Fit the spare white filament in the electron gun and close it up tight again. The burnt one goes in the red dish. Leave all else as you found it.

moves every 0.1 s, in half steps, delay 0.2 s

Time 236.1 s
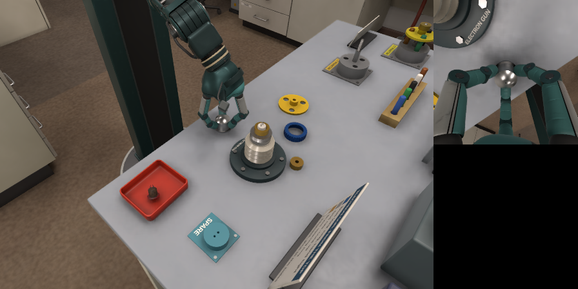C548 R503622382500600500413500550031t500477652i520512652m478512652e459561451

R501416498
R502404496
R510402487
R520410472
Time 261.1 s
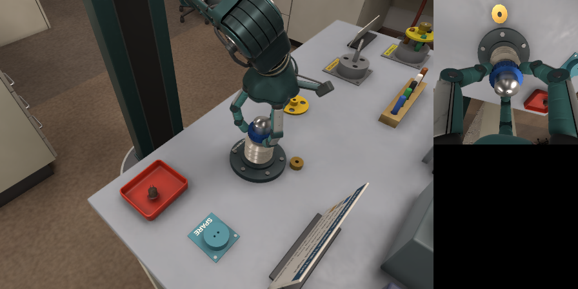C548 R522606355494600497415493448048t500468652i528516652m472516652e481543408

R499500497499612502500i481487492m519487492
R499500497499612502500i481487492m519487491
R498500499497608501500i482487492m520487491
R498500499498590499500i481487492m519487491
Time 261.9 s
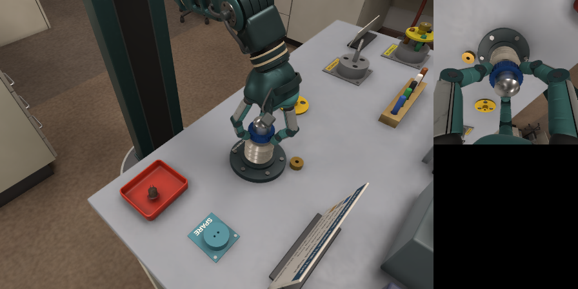C548 R522606355496600505429493570048t500468652i528516652m472516652e478551421

Ri481487492m519487492
Rt500514495i486490494m515490494
R500498500t500505499i495496499m505496499
Rt500499500i501500500m499500500
Rt500499500m499501500
R500498500500494500500t500498500i501501500m499501500
R500498500500476500500t500498500i502501500m498501500
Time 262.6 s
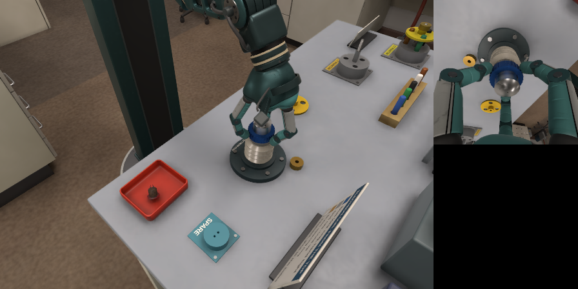C548 R522606355496600505433493574050t500467653i530517652m471517653e478551421

R500498500500454500500t500494500i505503500m495503500
R500500500500426500500i505503500
R499502502500402500500i503502500
R500502500500390500500
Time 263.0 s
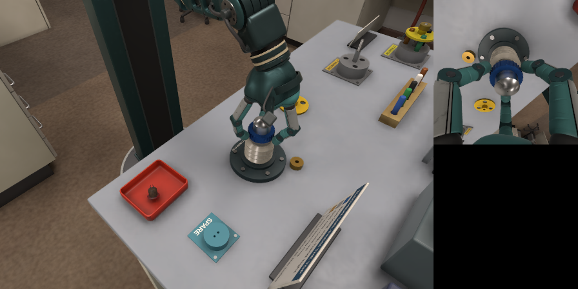C548 R522606355495600504422493562056t500464653i532519652m469518653e478551420

R500500500500388500500i499500500
R500498500500388500500
R498500499501388498500
R501500498503388499500
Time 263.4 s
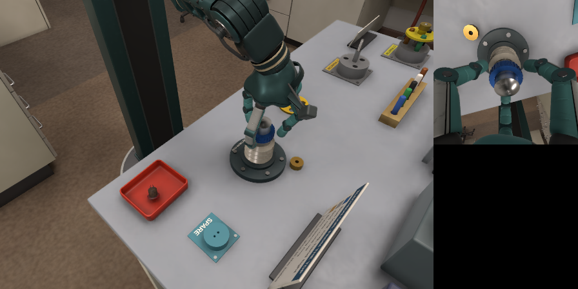C548 R522606356493600499402492484064t500460653i535520652m465520653e480545411

R500500500502388501500
R500498500500388500500
R500500500500390500500
R500498500500390500500
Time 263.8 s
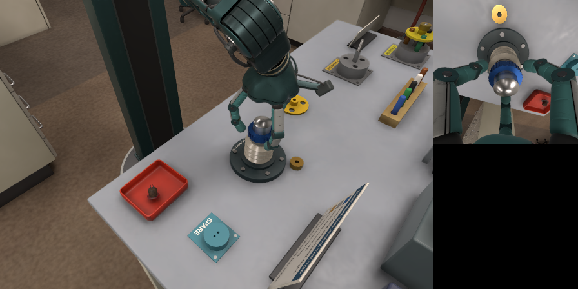C548 R522606355496600494443493418064t500460653i535520652m465520653e486535401

R502498501500388500500
R500500500502388501500
R500500500502388501500
R499498502500390500500
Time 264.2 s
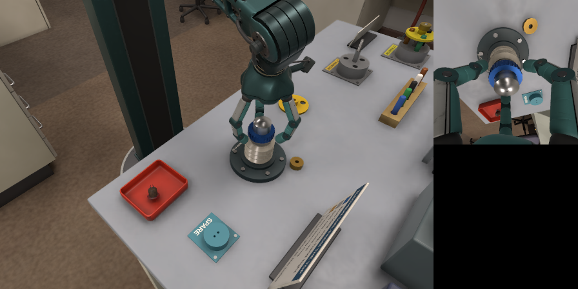C548 R522606355501600492508492401064t500460653i535520652m465520653e492527396

R501500503500390500500
R499500502500388500500
R500500500500388500500
R499502502500388500500
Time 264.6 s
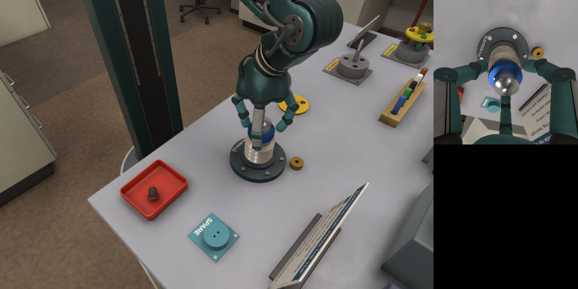C548 R522606355506600496582493443064t500460653i535520652m465520653e497526399

R500502500499390502500
R500500500499390502500
R499500502500388500500
R499500502500388500500
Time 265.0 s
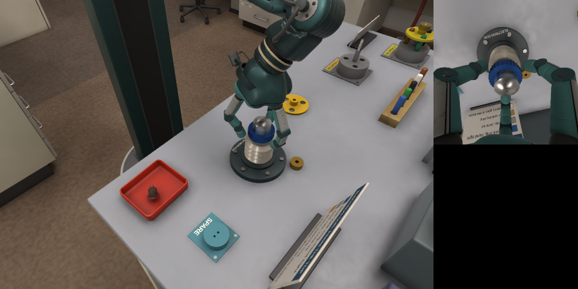C548 R522606355508600501599492510064t500460653i535520652m465520653e495535407

R499502502500388500500
R500502500500390500500
R498502499500390500500
R500500500500388500500
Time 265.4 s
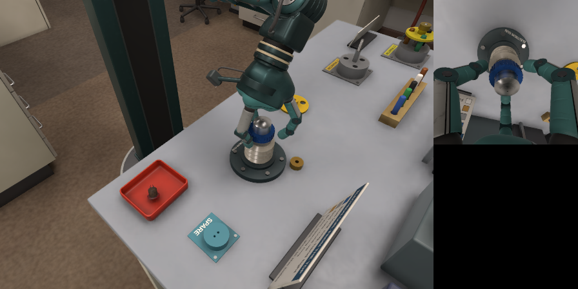C548 R522606355504600506554493584064t500460653i535520652m465520653e487547418

R500500500498392499500
R500500500498412499500
R498500499500434500500
R498500499500464500500
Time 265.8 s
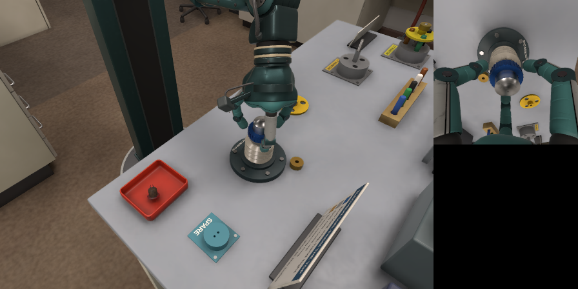C548 R522606355499600507489493599064t500460653i535520652m465520653e482550422

hold
hold
hold
Rt500506500i496498500m505497500
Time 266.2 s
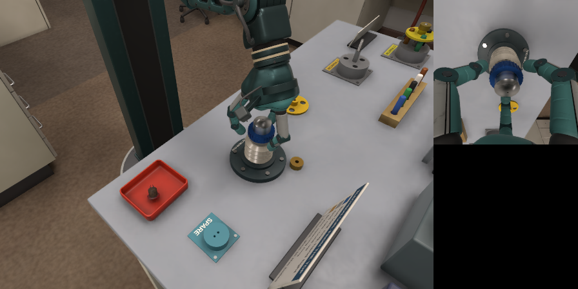C548 R522606355497600506460493591064t500460653i535520652m465520653e480551422

hold
Rt500506500i496498500
Rt500506500i496498500m505497500
R500500500500502500500t500506500i496498500m505497500
R500500500500506500500t500501500i496498500m501499500
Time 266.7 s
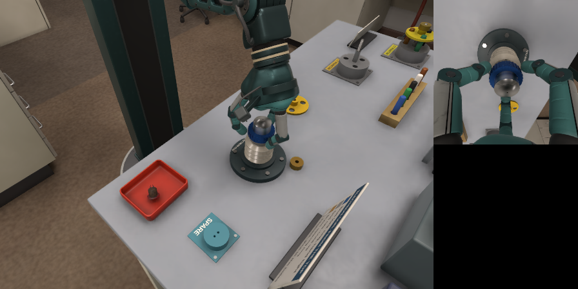C548 R522606355497600506460493592054t500465653i531518652m469518653e480551422

R500500500500524500500t500505498i495497499m506497498
R499500502500546500500t500511496i487493496m514492495
R499500502502576501500t500518494i480489492m521488491
R499500502502598501500t500518493i479488491m522487490
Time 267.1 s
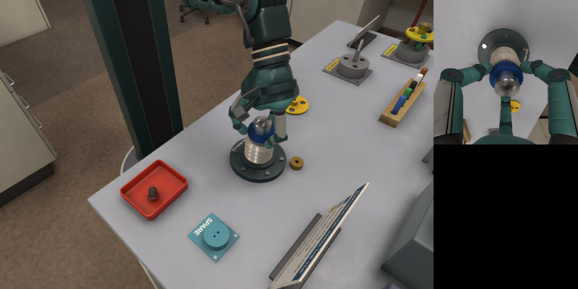C548 R522606355498600506471493595050t500467653i529517653m471517653e481551422

R499500502500610500500
R499500502498612499500
R501500503500612500500
R502498501500612500500
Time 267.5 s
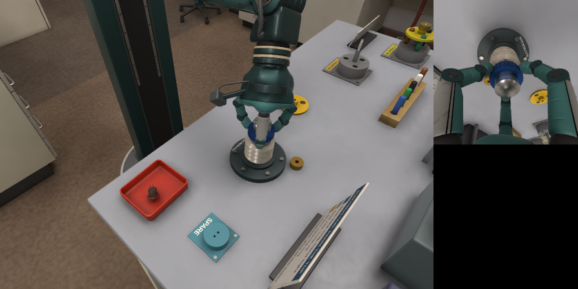C548 R522606355503600507538493592048t500469652i529516652m472516653e487547419

R502498501501612503500
R502498501502612501500
R502498501500612500500
R502498501500610500500
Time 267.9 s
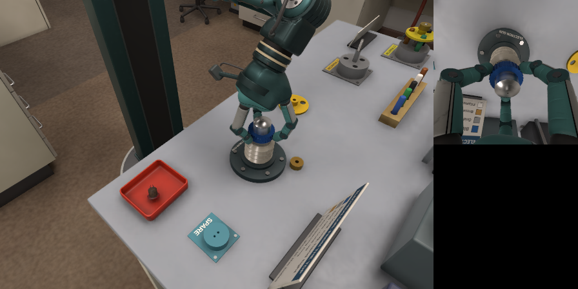C548 R522606355506600503593493537048t500468652i528516652m472516652e494538410

R502498501500612500500
R503498499500612500500
R503498499500612500500
R503498499500612500500
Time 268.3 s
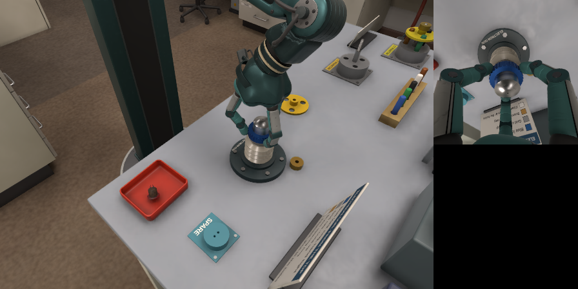C548 R522607355506600498595493470048t500468652i528516652m472516652e497529402

R503498499499612497500
R503498499498612499500
R503498499498612499500
R501500498500612500500
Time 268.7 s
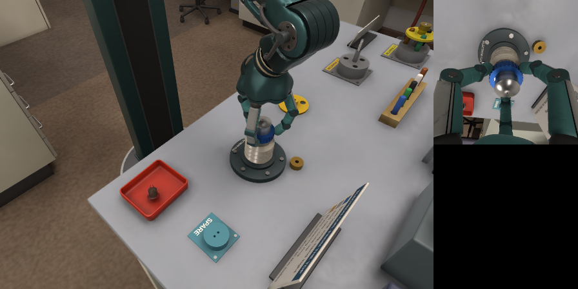C548 R522607355503600494545493411048t500468652i528516652m472516652e496521394

R501500498499612497500
R502500496498610499500
R501500498498612499500
R501500498500612500500
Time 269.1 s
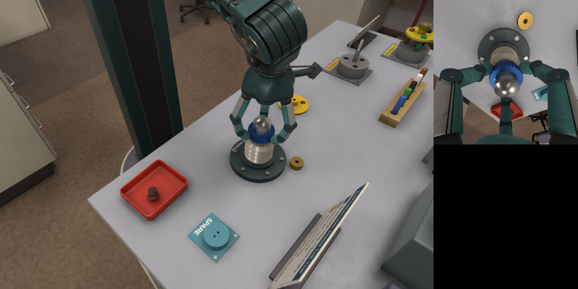C548 R522607355497600494459493409048t500468652i528516652m472516652e486535401

R499500497500612500500
R499500497500612500500
R499500497498610499500
R498500499499610502500
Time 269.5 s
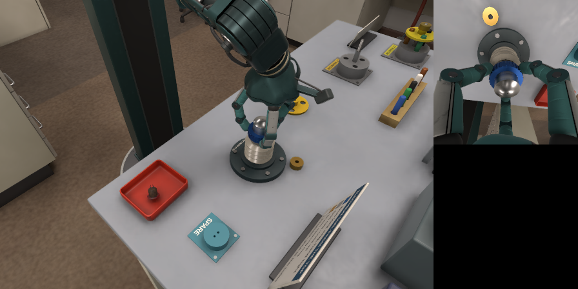C548 R522607355493600498406493466048t500468652i528516652m472516652e480545411

R498500499499612502500
R498500499500608500500
R500500500498590499500
R500500500500566500500
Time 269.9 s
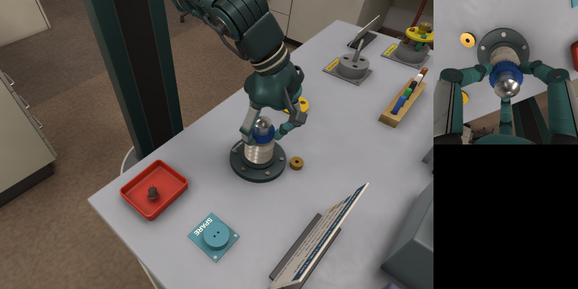C548 R522607355493600503410493543048t500468652i528516652m472516652e478550419

R500498500500536500500
hold
hold
R500498500500500500500
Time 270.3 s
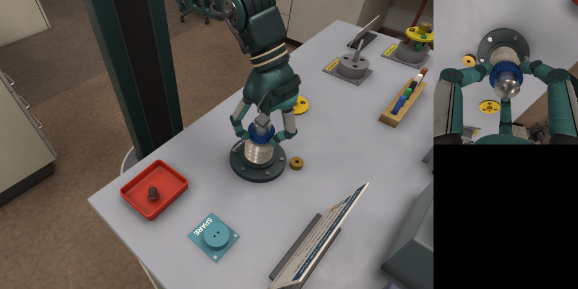C548 R522607355496600505433493574048t500469652i528516652m472516652e478551421

Rt500513496i485490494m516490494
Rt500504499i495497499m506497499
Rt500499500i501500500m499500500
R500498500500498500500t500499500
R500498500500494500500t500498500i501501500m499501500
R500498500500476500500t500498500i502501500m498501500
R499500502500454500500t500494500i505503500m495503500
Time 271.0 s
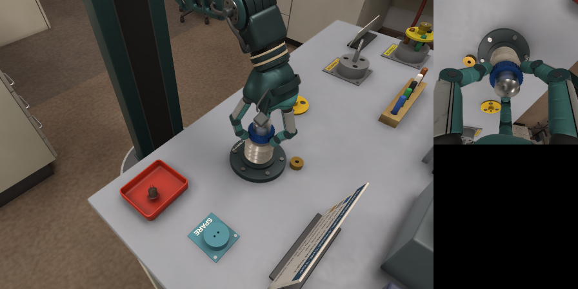C548 R522606355496600505433493574052t500467653i530518653m470517653e478551421

R499500502502426501500
R499500502502402501500i503502500
R500500500500390500500
R500502500501388498500
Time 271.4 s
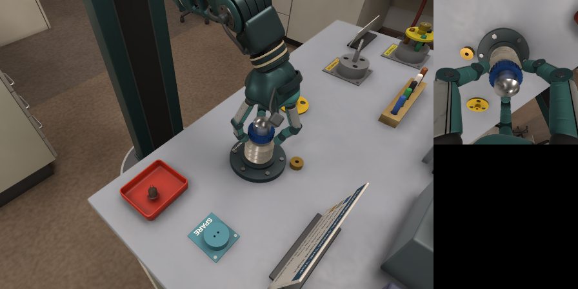C548 R522606355494600504414493550061t500462653i534520653m466519653e478550419

R500500500501388498500
R501498498500388500500
R501500498500388500500
R500500500500388500500
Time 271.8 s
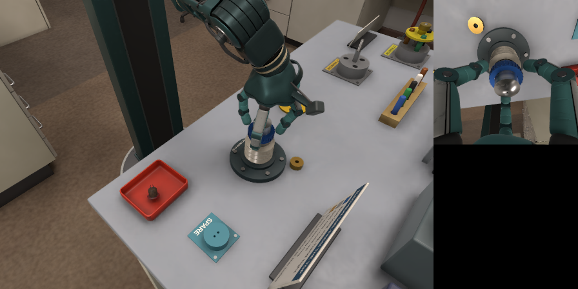C548 R522606355493600498404493475064t500460653i535520653m465520653e480545411

R500500500501388498500
R500498500502388501500
R500498500502390501500
R500498500500390500500
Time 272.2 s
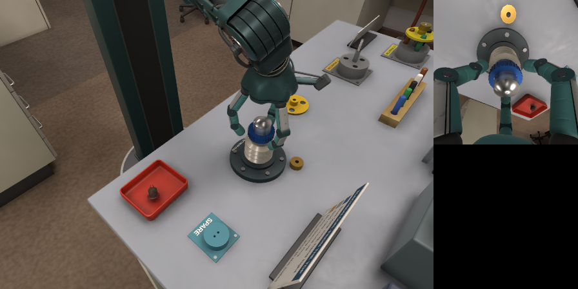C548 R522607355497600493451493413064t500460653i535520653m465520653e485535401

R499500502500390500500
R499500502500388500500
R502500501500388500500
R502500501502388501500
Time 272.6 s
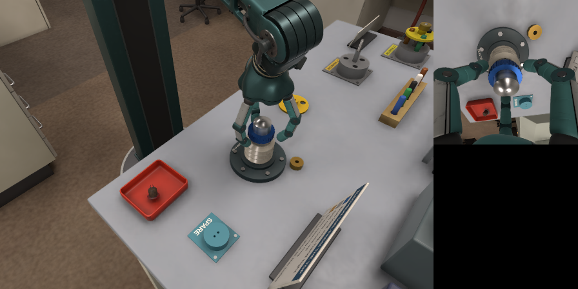C548 R522607355502600493527493404064t500460653i535520653m465520653e494524395

R500500500500390500500
R500500500500388500500
R499502502500388500500
R500500500499388502500
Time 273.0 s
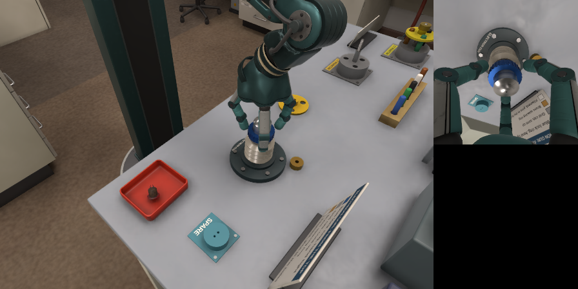C548 R522606355507600497587492452064t500460653i535520653m465520653e498525399

R499500502499390502500
R500500500500390500500
R500500500500388500500
R500502500500388500500
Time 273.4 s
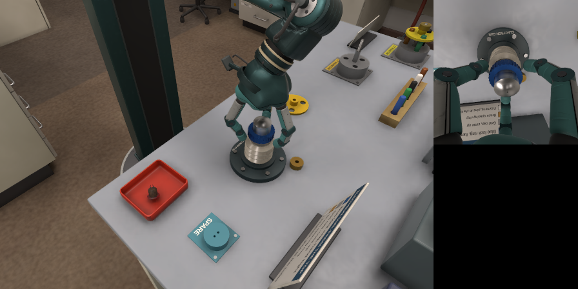C548 R522606355506600503592493538064t500460653i535520653m465520653e493540412

R499502502500388500500
R497500501501388498500
R499500502501390498500
R500500500498392499500
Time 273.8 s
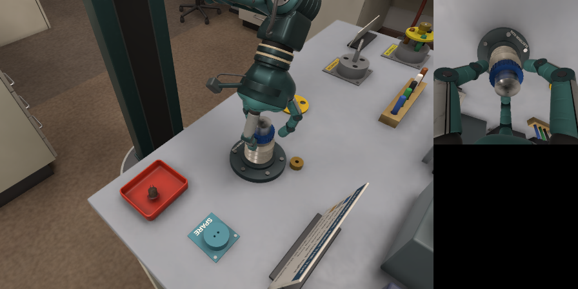C548 R522607355502600507537493593064t500460653i535520653m465520653e485548420

R501500498498412499500
R499500497498434499500
R498500499500464500500
hold
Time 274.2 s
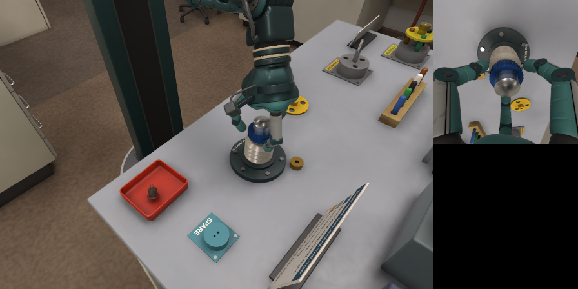C548 R522606355498600507470493595064t500460653i535520653m465520653e480551422

R500500500
R500500500500500500500
hold
hold
Rt500503500i497498500m503498500
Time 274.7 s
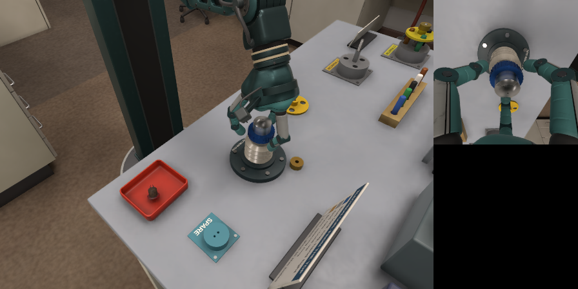C548 R522606355497600506460493591064t500460653i535520653m465520653e480551422

Rt500505500i495497500m505497500
R500500500500502500500t500505500
Rt500505500i495497500m506497500
R500500500500502500500t500505500i495497500m506497500
R500500500500506500500t500505500i495497500m502499500
R500500500500522500500t500505498i492496497m508495497
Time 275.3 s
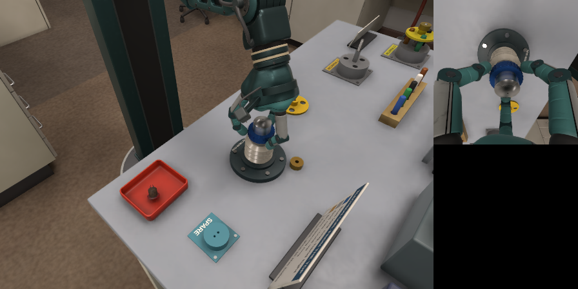C548 R522606355497600506461493592052t500466653i530517653m470517653e480551422

R500502500500546500500t500517493i478487490m523487489
R499502502500574500500t500527487i466481480m535480479
R499500502500596500500t500530486i463479477m538478476
R499500502500608500500
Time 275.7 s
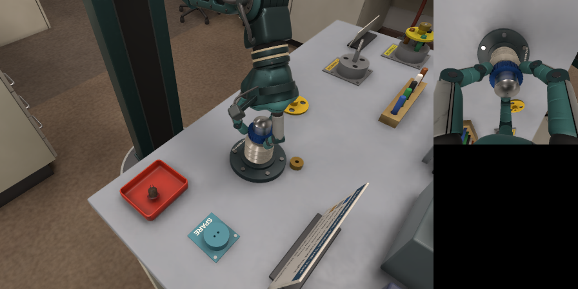C548 R522607355498600507476493597049t500468652i528516653m471517653e481551422

R501498503500610500500m537479477
R501498503500610500500
R502498501502610501500
R502498501502610501500
